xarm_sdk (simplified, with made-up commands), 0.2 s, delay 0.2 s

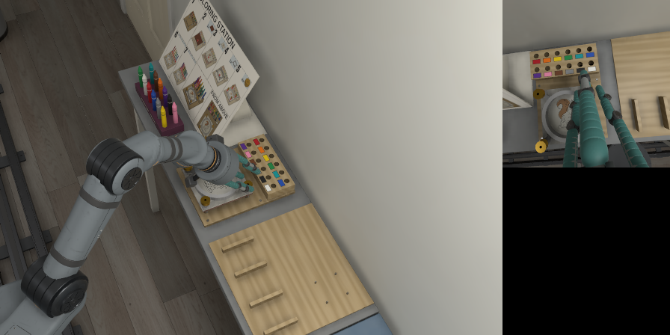R 721 287 948, 58 8 -81, 52 -80 30, 42. Base. Camera 287 -559 2295, 27 52 -81, 91 -41 4
arm.set_servo_cartesian([721.4, 287.1, 947.5, 159.9, -30.5, 43.2])
arm.set_gripper_position(277)
base.move(0.0, 0.0, 0.0)

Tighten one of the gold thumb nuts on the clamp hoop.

arm.set_servo_cartesian([719.3, 287.6, 1029.7, 160.0, -30.4, 43.3])
